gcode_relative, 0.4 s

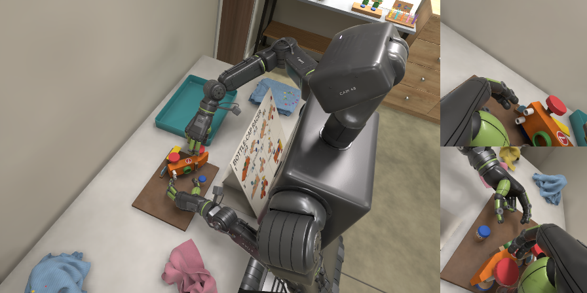R 383 -147 131, -1 0 -100, 8 100 0, 50, tips 15 14 125, 24 79 125, 6 80 125, -10 40 66, -22 39 60. L 378 -5 85, 55 -75 -36, -81 -59 -1, 62, tips 14 -9 124, 24 -85 125, 6 -85 125, -10 -40 66, -22 -39 59. Base. Camera 132 454 963, 17 -60 -78, -91 -40 11

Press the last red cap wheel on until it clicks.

T1 G91 G1 X0.3 Y0.9 Z-8.5 A0.0 B0.0 C0.0 S50.0
T2 G91 G1 X0.0 Y0.0 Z0.0 A0.0 B0.0 C0.0 S62.0
